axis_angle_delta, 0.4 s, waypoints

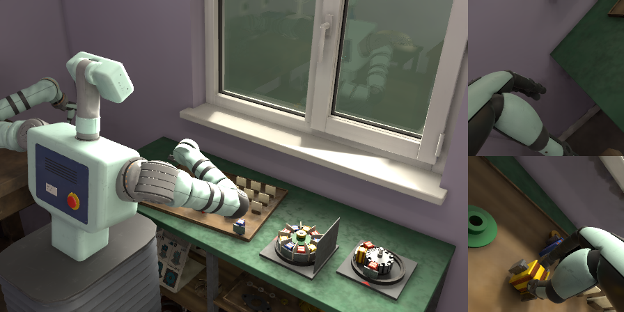R 511 -45 816, 0 0 -100, 100 -5 0, 9, tips 13 23 104, 13 52 105, 5 36 60. L 357 458 969, 0 0 -100, -100 0 0, 81, tips 13 10 103, 18 -89 104, 3 -90 105. Base. Camera -666 -1014 1782, 71 50 -49, 58 -81 1

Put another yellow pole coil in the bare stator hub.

right position: 0.0 -0.2 0.0; gripper: 0.0; thumb: 0.2 2.6 -1.0; index: 0.5 -2.5 -1.2; middle: 0.0 0.0 -0.5
left position: 0.0 0.0 0.0; rotation: 0.94 -0.33 -0.10 0.1
